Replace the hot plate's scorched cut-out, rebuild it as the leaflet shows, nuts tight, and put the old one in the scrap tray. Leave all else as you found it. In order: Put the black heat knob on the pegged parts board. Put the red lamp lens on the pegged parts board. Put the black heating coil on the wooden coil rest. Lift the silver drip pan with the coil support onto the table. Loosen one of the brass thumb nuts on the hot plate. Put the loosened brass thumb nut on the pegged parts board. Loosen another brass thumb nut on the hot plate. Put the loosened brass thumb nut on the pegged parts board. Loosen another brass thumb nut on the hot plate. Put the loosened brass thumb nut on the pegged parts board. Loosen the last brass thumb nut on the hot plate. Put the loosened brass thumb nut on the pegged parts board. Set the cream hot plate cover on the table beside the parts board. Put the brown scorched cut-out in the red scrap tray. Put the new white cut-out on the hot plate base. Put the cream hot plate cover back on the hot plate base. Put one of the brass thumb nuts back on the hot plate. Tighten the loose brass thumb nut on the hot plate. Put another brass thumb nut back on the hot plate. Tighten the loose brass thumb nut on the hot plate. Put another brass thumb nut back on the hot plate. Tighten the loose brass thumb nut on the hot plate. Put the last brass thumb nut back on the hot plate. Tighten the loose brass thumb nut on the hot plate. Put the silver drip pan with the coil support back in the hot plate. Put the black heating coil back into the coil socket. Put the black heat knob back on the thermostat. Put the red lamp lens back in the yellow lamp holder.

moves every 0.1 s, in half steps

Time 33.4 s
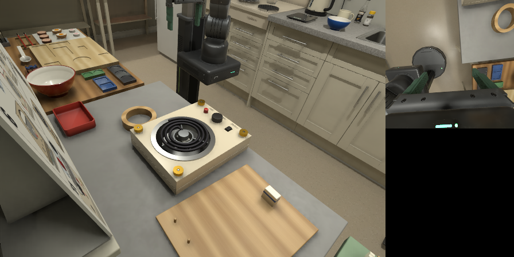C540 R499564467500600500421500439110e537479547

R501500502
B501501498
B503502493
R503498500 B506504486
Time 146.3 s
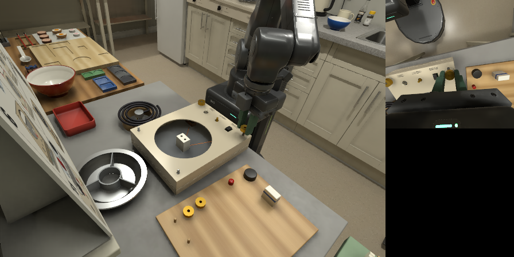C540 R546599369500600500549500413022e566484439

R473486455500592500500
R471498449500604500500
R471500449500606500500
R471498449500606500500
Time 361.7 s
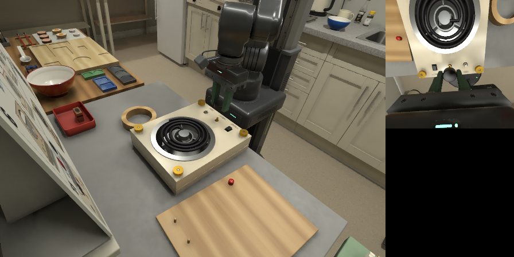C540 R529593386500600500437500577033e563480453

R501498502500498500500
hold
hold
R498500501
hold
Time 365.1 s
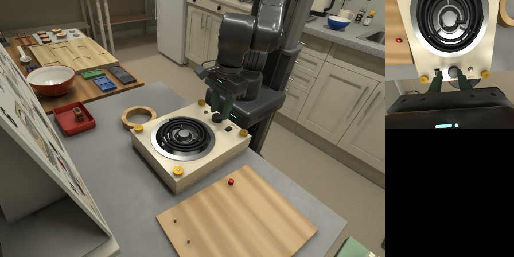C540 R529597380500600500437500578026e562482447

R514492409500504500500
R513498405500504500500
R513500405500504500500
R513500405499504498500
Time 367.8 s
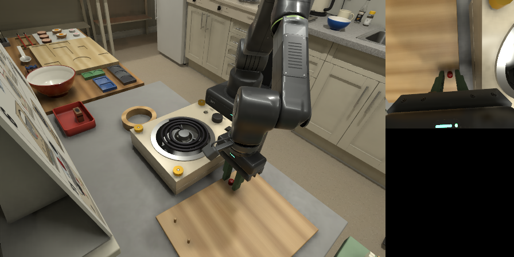C540 R536618337500600500442500582026e560502406

hold
hold
hold
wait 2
R500462503
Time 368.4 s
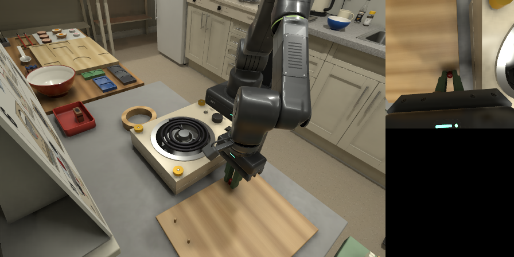C540 R536618337500600500442500582013e560502406

R500426503
R501408504
R500412510
R493426535500498500500
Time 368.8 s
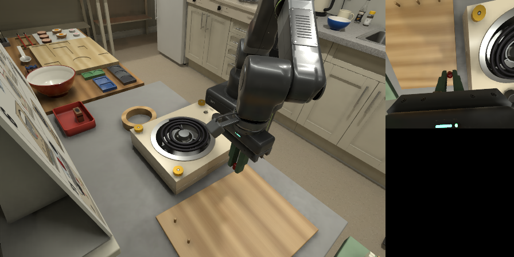C540 R536603338500600500442500582013e561496414

R484444563
R478468587500496500500
R475488599
R474498605501496502500
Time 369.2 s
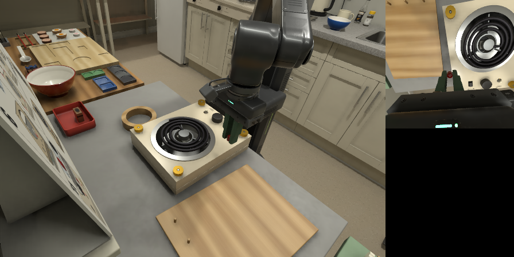C540 R531593354500600499440501580013e560488429

R474500605501496502500
R474498602502496499500
R474498602502496499500
R472500603
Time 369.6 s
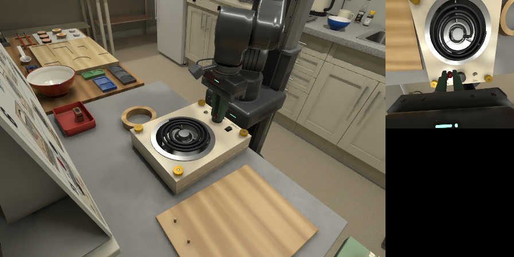C540 R526593376500600500438501578013e560483445

R474502602501496502500
R479514584
R485528562
R492522533
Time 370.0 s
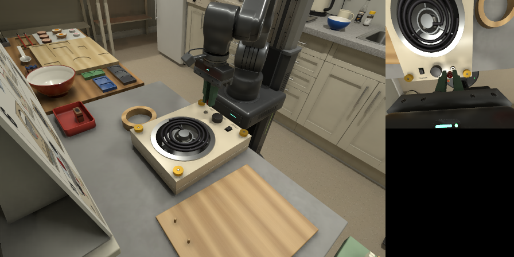C540 R521597394500600500436500577013e561480455

hold
hold
hold
R500500500
hold
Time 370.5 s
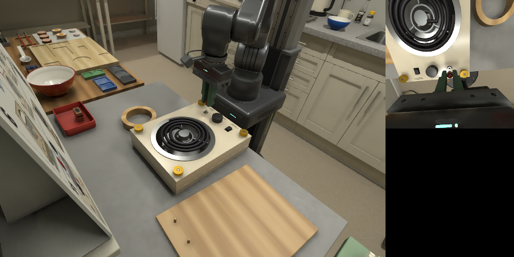C540 R521598396500600500437500577013e561480455

R500502500
hold
hold
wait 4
R500518500
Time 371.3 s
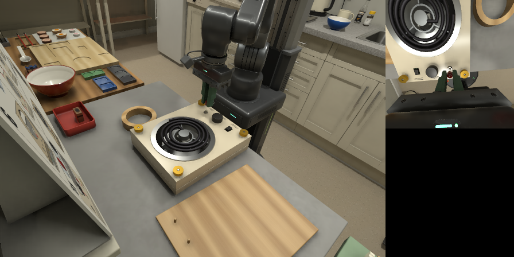C540 R521598395500600500437500577013e561480454

R500534500500498500500
R500532500
R501520502
hold
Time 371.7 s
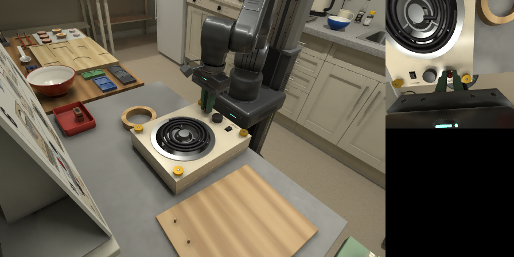C540 R521604395500600500436500577013e559481450

hold
hold
hold
R500502500
R500504500
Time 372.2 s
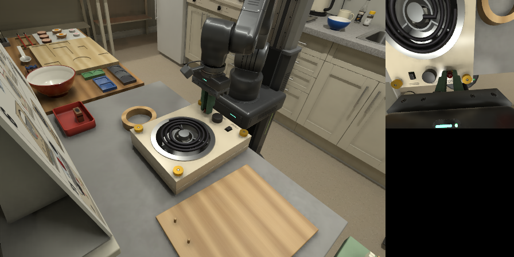C540 R521605395500600500436500577013e559481450

R500506500
R501506502
hold
hold
hold
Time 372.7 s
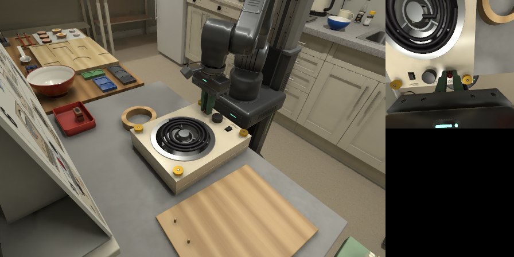C540 R521605395499600500436500577013e559482449

R500504500499500498514
R500504500499500498512
hold
R501504502
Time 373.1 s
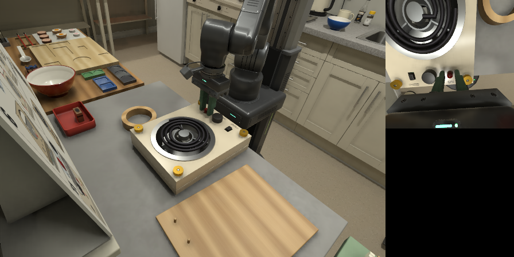C540 R521605395500600500436500577025e559482449

hold
hold
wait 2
R500468503
R502436503500500500540
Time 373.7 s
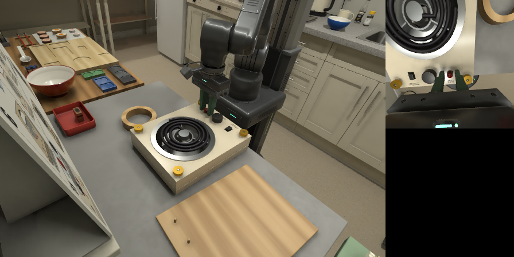C540 R521603395500600500436500577025e559481451

R513422511500500500540
R524426520500500500540
R534428530500500500540
R536434533500500500540
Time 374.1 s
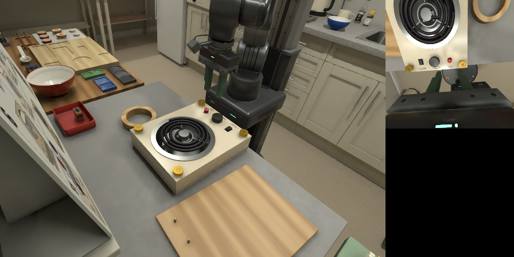C540 R525587399500600499436500577051e566479466

R523460523502500499519
R509486509
hold
R499502498500500500500
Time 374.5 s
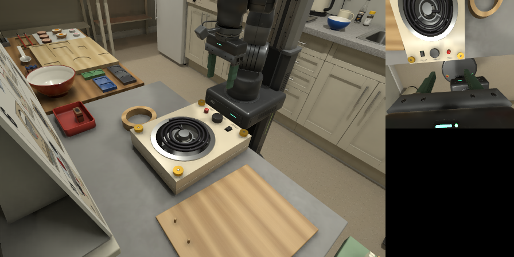C540 R528582402500600500436500577070e568479473

hold
R500500500
hold
hold
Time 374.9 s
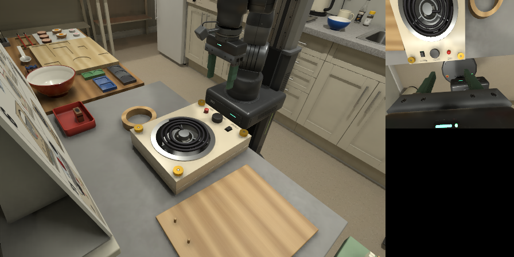C540 R528582402500600500436500577070e568479472

hold
hold
hold
hold
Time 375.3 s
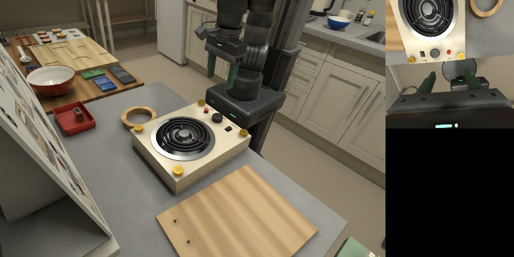C540 R528582402500600500436500577070e568479472

done
